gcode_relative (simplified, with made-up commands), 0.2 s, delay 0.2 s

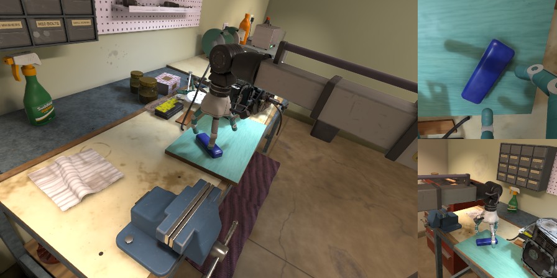R 524 -502 64, 0 0 -100, 91 42 0, 116, tips 0 -102 135, 42 24 147, -42 24 147. Camera 680 56 456, -22 -79 -57, -97 14 18

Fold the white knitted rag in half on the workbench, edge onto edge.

G91 G1 X0.0 Y-0.1 Z-1.3 A0.0 B0.0 C0.0 S116.7
